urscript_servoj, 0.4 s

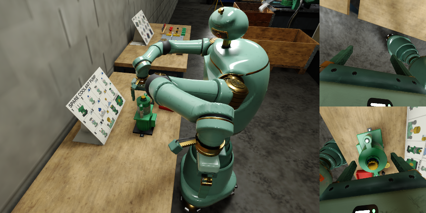R joints 97 2 -88 81 -128 113 135, 467 55 216, 0 0 -100, 100 -6 0, 100. L joints 111 14 68 109 24 129 5, 205 580 360, 0 0 -100, 0 -100 0, 110. Torso joints 317. Base. Camera 299 899 853, 7 -78 -63, -99 -10 2
servoj([1.6953, 0.0313, -1.5284, 1.4092, -2.2348, 1.9659, 2.3607]) # right
rq_move(23) # right
servoj([1.9388, 0.2462, 1.1838, 1.9082, 0.4272, 2.2588, 0.0917]) # left
rq_move(0) # left
set_torso([0.317])
set_base([0.000, 0.000, 0.0000])

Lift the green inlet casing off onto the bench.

servoj([1.6762, 0.0333, -1.5345, 1.4115, -2.2441, 1.9480, 2.3675]) # right
set_base([0.000, 0.000, 0.0001])
